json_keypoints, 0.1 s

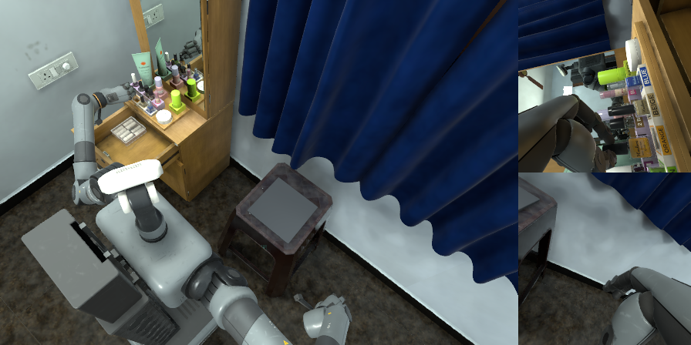R 337 -470 131, 0 0 -100, 97 -25 0, 96, tips 17 -13 122, 29 106 123, 6 107 125, -18 107 121. L 411 698 244, 79 49 -36, -60 74 -31, 0, tips 16 -34 123, 24 -56 125, 6 -45 64, -14 -43 56. Base. Camera -47 -330 1365, 43 28 -86, 68 -72 11
{"right": {"points": [337.3, -470.0, 250.7, 280.7, -455.1, 131.0, 393.0, -484.0, 130.5], "thumb": [16.8, -12.7, 121.9], "index": [29.1, 106.0, 123.5], "middle": [5.6, 107.0, 124.6], "ring": [-18.0, 106.8, 121.1]}, "left": {"points": [316.0, 639.0, 286.8, 405.2, 705.3, 240.5, 417.4, 690.3, 246.9], "thumb": [16.5, -33.6, 123.1], "index": [24.3, -56.0, 125.0], "middle": [5.6, -44.9, 63.5], "ring": [-13.6, -43.1, 56.1]}, "base": [0.0, 0.0, 0.000]}

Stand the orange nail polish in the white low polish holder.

{"left": {"points": [316.9, 636.4, 283.6, 408.1, 701.3, 239.3, 419.7, 686.4, 245.9], "thumb": [18.9, -42.3, 120.5], "index": [23.4, -48.1, 122.1], "middle": [5.6, -45.0, 63.5], "ring": [-13.4, -43.2, 56.1]}}
